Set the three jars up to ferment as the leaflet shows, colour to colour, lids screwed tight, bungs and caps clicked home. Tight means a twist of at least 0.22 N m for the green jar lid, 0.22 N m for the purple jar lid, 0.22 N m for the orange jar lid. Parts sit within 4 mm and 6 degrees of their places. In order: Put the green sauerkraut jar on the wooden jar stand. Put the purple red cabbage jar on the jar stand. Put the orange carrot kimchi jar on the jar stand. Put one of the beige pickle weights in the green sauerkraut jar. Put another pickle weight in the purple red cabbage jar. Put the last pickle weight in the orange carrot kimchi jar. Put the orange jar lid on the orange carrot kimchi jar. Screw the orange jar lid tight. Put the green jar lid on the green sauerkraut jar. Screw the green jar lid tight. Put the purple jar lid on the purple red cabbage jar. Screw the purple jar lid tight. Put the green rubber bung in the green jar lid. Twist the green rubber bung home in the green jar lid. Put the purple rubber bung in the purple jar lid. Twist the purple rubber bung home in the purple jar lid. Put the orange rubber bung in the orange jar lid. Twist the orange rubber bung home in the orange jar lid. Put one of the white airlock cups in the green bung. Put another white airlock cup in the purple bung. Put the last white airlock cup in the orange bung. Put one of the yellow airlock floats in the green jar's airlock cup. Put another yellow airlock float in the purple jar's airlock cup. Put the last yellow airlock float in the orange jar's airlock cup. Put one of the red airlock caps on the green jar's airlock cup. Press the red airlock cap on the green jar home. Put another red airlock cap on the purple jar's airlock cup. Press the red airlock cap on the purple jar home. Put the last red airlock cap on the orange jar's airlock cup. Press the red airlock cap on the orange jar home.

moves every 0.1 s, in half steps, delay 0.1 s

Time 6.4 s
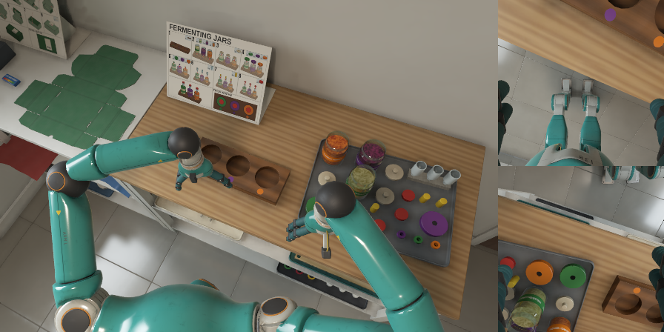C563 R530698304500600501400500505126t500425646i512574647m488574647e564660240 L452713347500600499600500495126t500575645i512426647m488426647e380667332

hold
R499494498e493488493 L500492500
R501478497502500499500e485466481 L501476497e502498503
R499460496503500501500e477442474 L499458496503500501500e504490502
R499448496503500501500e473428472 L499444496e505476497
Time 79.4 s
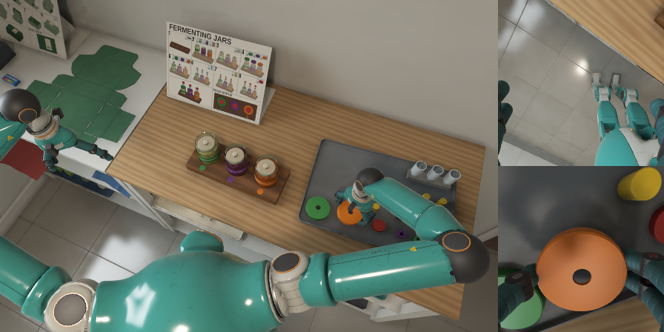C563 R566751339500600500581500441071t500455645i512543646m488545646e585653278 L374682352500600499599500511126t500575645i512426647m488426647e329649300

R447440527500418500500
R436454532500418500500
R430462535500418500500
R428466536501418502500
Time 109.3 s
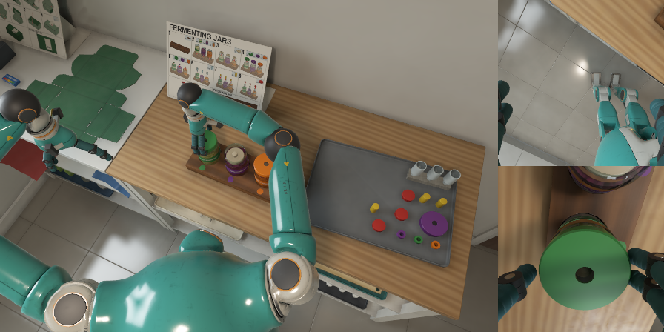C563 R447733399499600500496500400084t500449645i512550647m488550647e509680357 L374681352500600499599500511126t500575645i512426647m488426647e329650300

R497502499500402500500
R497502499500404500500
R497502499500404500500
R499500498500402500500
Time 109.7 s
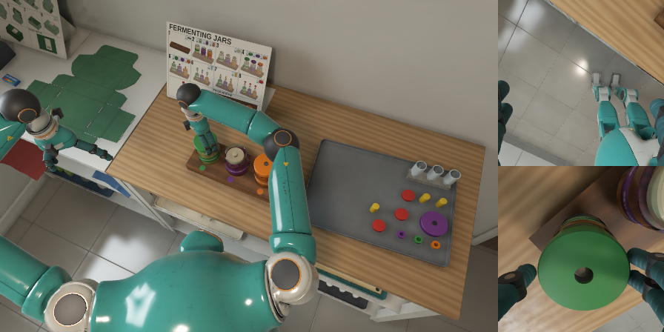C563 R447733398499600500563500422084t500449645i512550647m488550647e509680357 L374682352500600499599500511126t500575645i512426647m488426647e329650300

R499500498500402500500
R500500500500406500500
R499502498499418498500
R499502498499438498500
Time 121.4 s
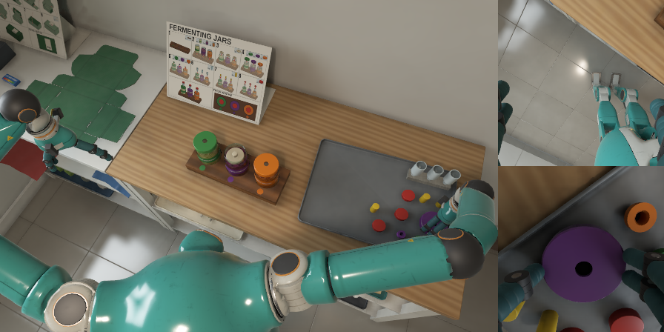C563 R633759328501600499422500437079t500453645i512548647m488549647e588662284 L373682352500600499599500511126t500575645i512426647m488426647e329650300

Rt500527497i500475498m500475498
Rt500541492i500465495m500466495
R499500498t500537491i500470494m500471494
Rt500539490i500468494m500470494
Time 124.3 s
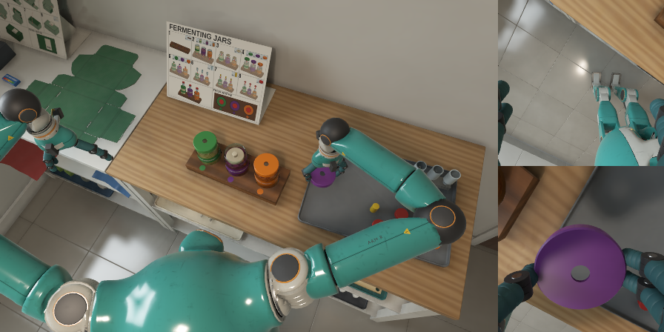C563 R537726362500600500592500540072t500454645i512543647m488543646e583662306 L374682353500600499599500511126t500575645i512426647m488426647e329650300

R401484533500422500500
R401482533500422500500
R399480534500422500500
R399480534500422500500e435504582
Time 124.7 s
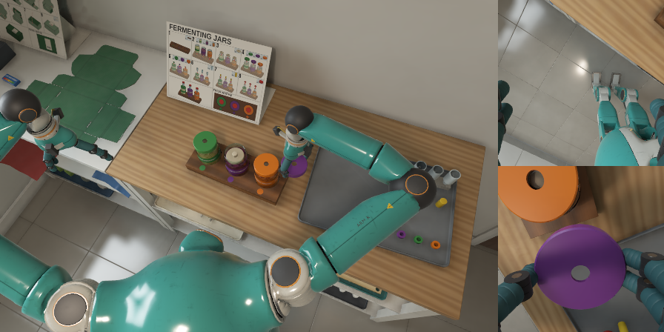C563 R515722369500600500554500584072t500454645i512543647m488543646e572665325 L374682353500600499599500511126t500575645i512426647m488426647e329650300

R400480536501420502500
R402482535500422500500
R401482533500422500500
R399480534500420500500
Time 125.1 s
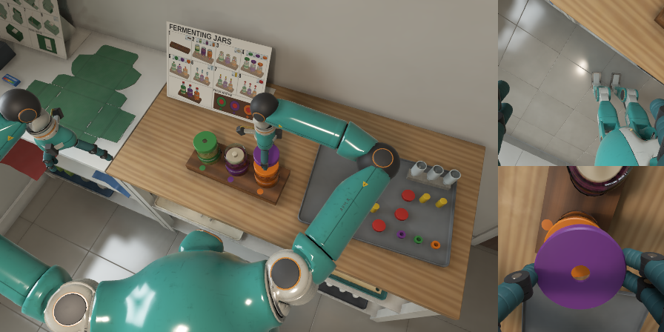C563 R494718377500600500498500600072t500454645i512543647m488543646e555667341 L374682352500600499599500511126t500575645i512426647m488426647e329650300

R403484533501422502500
R420508527501428502500e428506539
R443530520500438500500
R472538511500462500500
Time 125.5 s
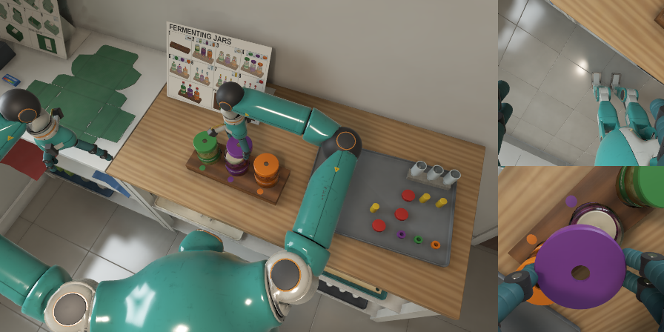C563 R475718383500600500446500584072t500454645i512543647m488543646e540668350 L374682353500600499599500511126t500575645i512426647m488426647e329650300

R490532502501486502500
R500520500
hold
hold
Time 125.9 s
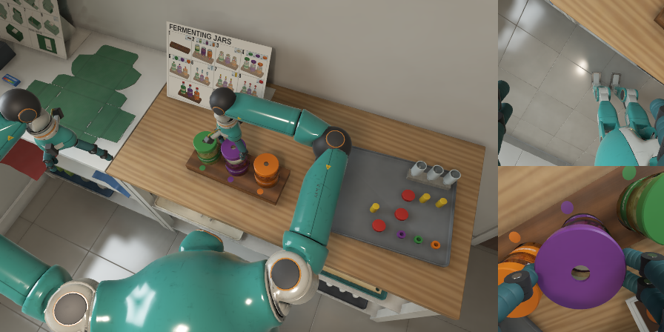C563 R473723384500600500437500578072t500454645i512543647m488543646e539671351 L374682352500600499599500511126t500575645i512426647m488426647e329650300

hold
R500512504
R500524509
R500534509
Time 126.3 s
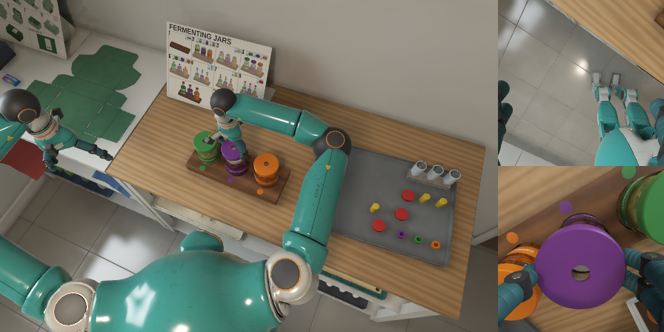C563 R473726385500600500437500578072t500454645i512543647m488543646e539672351 L374682352500600499599500511126t500575645i512426647m488426647e329650300

R500534504
R500528500
R499520498
R500512500
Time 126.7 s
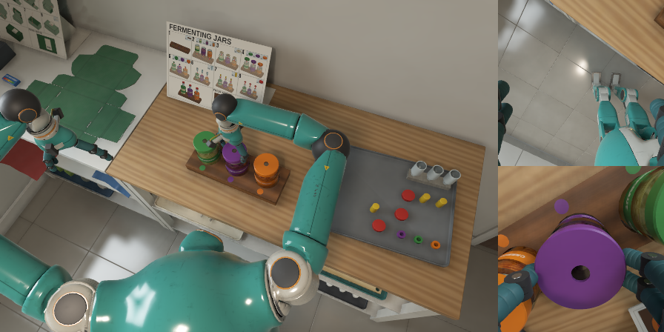C563 R473732386500600500437500578072t500454645i512543647m488543646e539675352 L374682353500600499599500511126t500575645i512426647m488426647e329650300

hold
hold
R500504500
R500504500499504498500
R500508500499524498500
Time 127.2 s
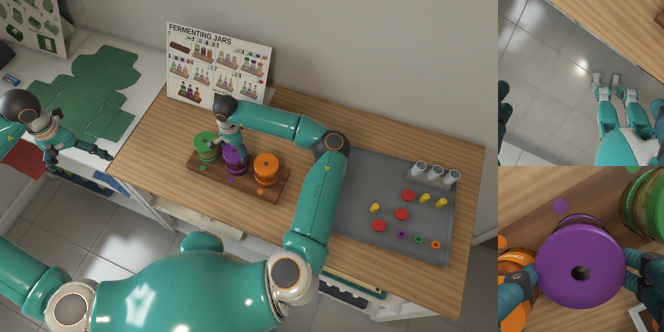C563 R473732386499600501437499578072t500454645i512543647m488542646e539675351 L374682352500600499599500511126t500575645i512426647m488426647e329650300

R500510500499550498500
R500510500497572499500
R500510500497586499500
R500512500499592498500
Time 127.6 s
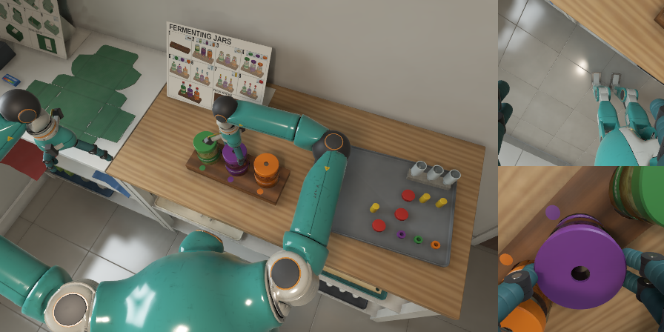C563 R473732385499600501473499596072t500454645i512543647m488542646e539675352 L374682352500600499599500511126t500575645i512426647m488426647e329650300

R500512500499592498500
R500510500498592501500
R500512500498594501500
R500512500497594499500
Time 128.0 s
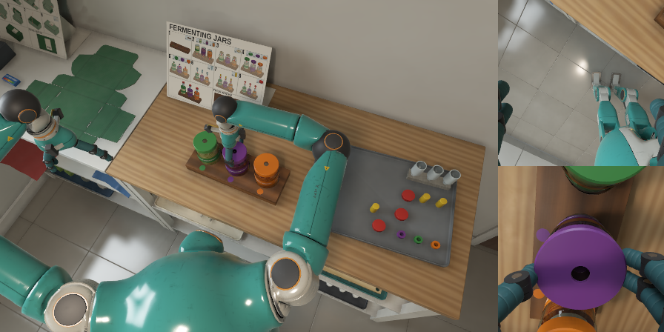C563 R473732385499600501539499592072t500454645i512543647m488543646e539675351 L374682352500600499599500511126t500575645i512426647m488426647e329650300

R498510501497592499500
R498510501500594500500
R501510502500592500500
R501510502498592501500
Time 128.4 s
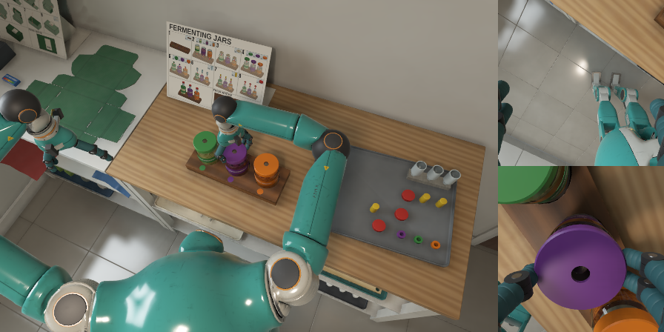C563 R473732385500600501588499547072t500455645i512543647m488543646e539674352 L374682352500600499599500511126t500575645i512426647m488426647e329650300

R499510503498594501500
R499510503500592500500
R501512502500594500500
R501512502500592500500
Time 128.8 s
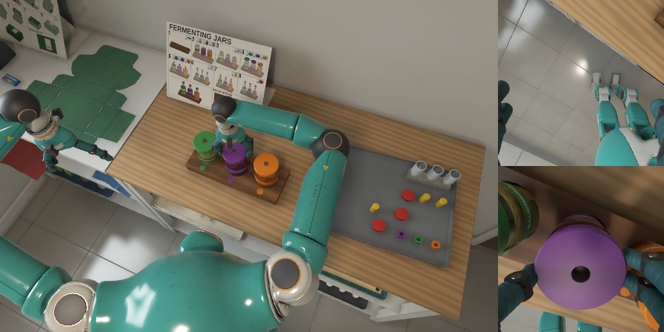C563 R473733385500600501598500482072t500455645i512544647m488543646e539674352 L374682352500600499599500511126t500575645i512426647m488426647e329650300

R501512502501594502500
R502512504501594502500
R502512504500594500500
R502512504500592500500
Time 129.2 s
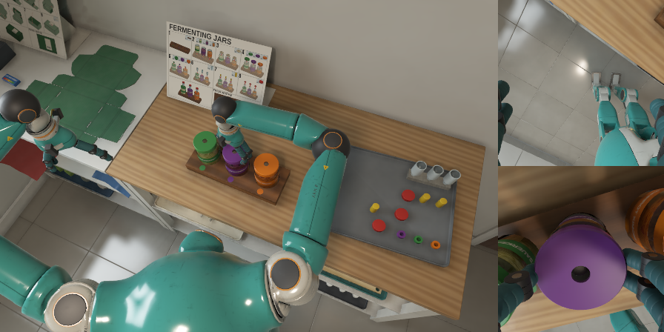C563 R473733385500600500565500424072t500455645i512544647m488543646e538673352 L374682352500600499599500511126t500575645i512426647m488426647e329650300

R502512504501594502500
R503512501501594502500
R503510501502592499500
R504510503502594499500
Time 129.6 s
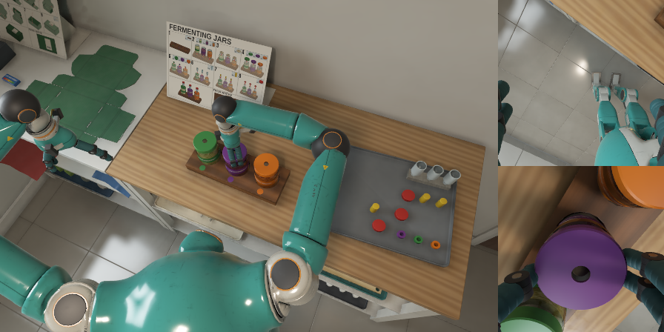C563 R472733385500600500504500400072t500455645i512544647m488543646e539673352 L374682352500600499599500511126t500575645i512426647m488426647e329650300

R503512501502594499500
R503510501502592499500
R503510501502592499500
R503512501502594499500
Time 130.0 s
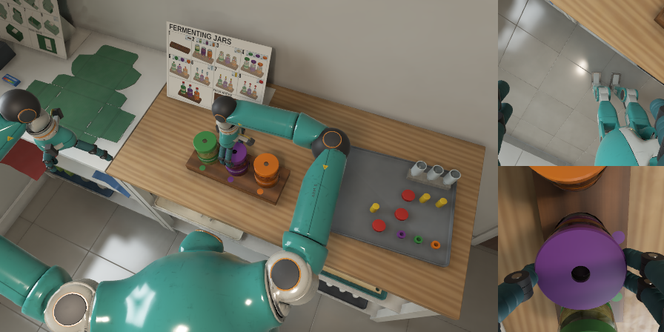C563 R472733385500600500441499420072t500455645i512544647m488543646e539672351 L374682352500600499599500511126t500575645i512426647m488426647e329650300

R503512501502594499500
R503512501501594497500
R503512501501590497500
R503512501501580497500
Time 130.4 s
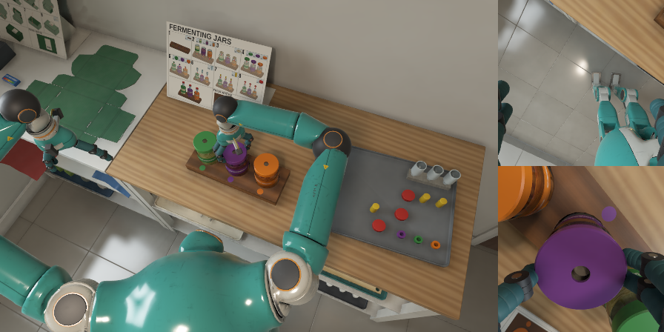C563 R472733386499600500403499475072t500455645i512544647m488543646e539672351 L374682352500600499599500511126t500575645i512426647m488426647e329650300

R503512501501564497500
R502512499499536498500
hold
hold
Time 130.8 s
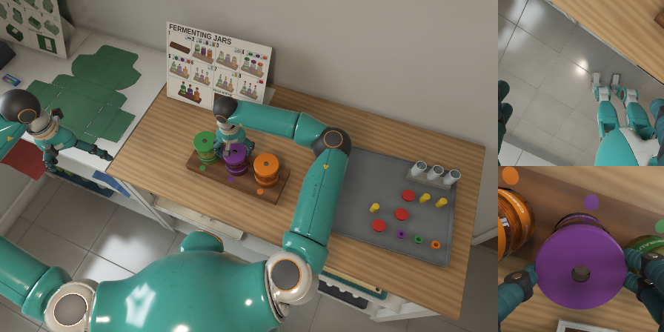C563 R472733386498600501401498512072t500455645i512544647m488543646e539671351 L374682352500600499599500511126t500575645i512426647m488426647e329650300

R502508499t500528495i500477497m500478497
R502502499498496496500t500508500i500493500m500494500
R503502501498474496500t500499500i500501500m500501500
R502502499499448498500t500498500i500502500m500502500
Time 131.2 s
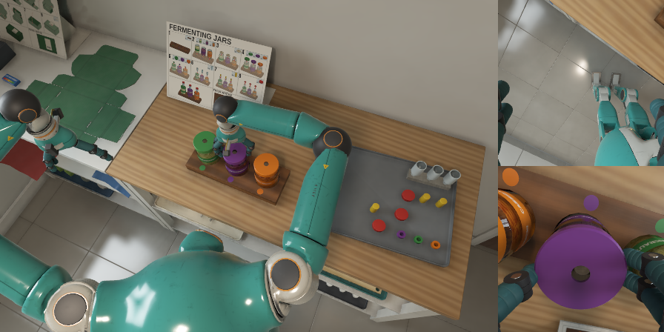C563 R473733386499600500400499504074t500453645i512545647m488544646e539671351 L374682353500600499599500511126t500575645i512426647m488426647e329650300

R502504499501422497500t500497500i500503500m500503500
R500504500499402498500t500496500i500504500m500505500
R500502500499392498500t500496500i500504500m500505500
R501500502500392500500t500498500i500503500
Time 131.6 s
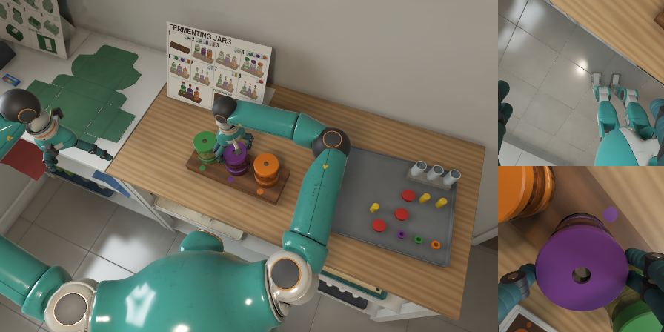C563 R473733386500600500419500442083t500449645i512549647m488549646e539673351 L374681352500600500599500511126t500575645i512426647m488426647e329650300

R500500500500392500500i500501500m500501500
R500500500498392501500e499500498
R500502500498392501500
R500502500500392500500
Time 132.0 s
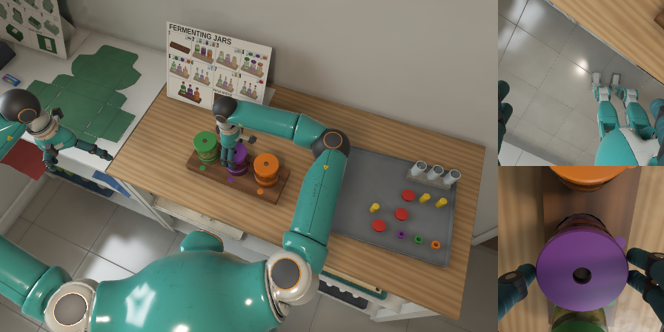C563 R473733386500600500485500401084t500449645i512550647m488550646e539673351 L374681352500600500599500511126t500575645i512426647m488426647e329649300

R499504498500392500500
R498500501500392500500
R500500500500392500500
R500500500498392501500
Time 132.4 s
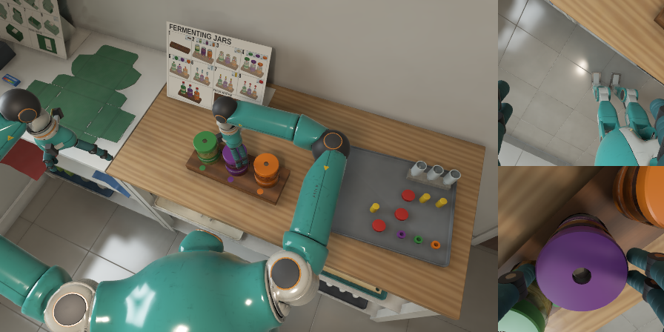C563 R473733386500600501561501420084t500449645i512550647m488550646e539675351 L374682353500600499599500511126t500575645i512426647m488426647e329650300

R500500500498394501500
R500502500500396500500
R500502500500410500500
R500500500500430500500
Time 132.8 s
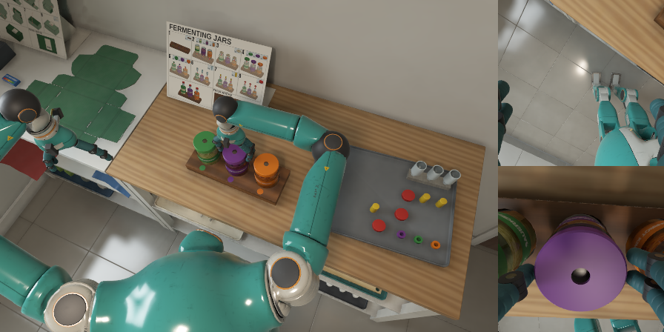C563 R473733386500600500598500482084t500449645i512550647m488550646e539677351 L374682352500600499599500511126t500575645i512426647m488426647e329650300

R500500500500460500500
hold
hold
Rt500505500i500496500m500495500
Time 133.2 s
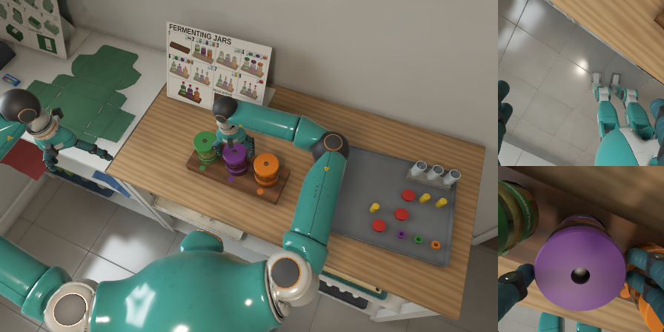C563 R473733385500600500600500499084t500449645i512550647m488550646e539677352 L374682352500600499599500511126t500575645i512426647m488426647e329650300

Rt500512500i500488500m500488500
Rt500510500i500493500m500493500
Rt500521498i500485499m500486499
Rt500535493i500477497m500475497
Rt500538491i500474496m500472496
Rt500541488i500470494m500469494
